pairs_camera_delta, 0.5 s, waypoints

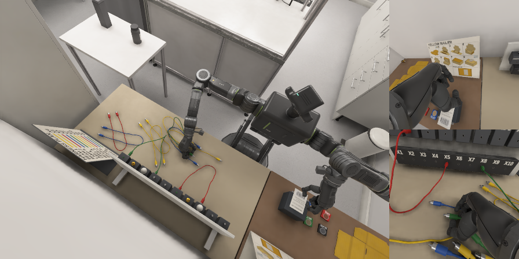R -24 165 1154, 31 71 64, -68 63 -38, 12, tips 17 28 107, 17 66 108, 7 44 74, -10 40 66, -21 39 59. L 467 302 777, -37 42 83, -5 -90 43, 12, tips 17 -28 106, 17 -66 108, 7 -43 74, -10 -40 66, -22 -39 59. Base. Camera 1105, 9 -44 -89

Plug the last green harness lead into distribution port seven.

R: position x=+0 y=+0 z=+1 rotation rx=+0.0 ry=+0.1 rz=+0.0 grip=-9 thumb thumb_x=+1 thumb_y=+5 thumb_z=+0 index index_x=+1 index_y=-9 index_z=+0 middle middle_x=+0 middle_y=+0 middle_z=+0 ring ring_x=+0 ring_y=+0 ring_z=+0 little little_x=+0 little_y=+0 little_z=+0 | L: position x=+0 y=+0 z=+0 grip=+1 thumb thumb_x=+0 thumb_y=+0 thumb_z=+0 index index_x=+0 index_y=+0 index_z=+0 middle middle_x=+0 middle_y=+0 middle_z=+0 ring ring_x=+0 ring_y=+0 ring_z=+0 little little_x=+0 little_y=+0 little_z=+0 | base forward=+0 left=+0 turn_left=+0.0
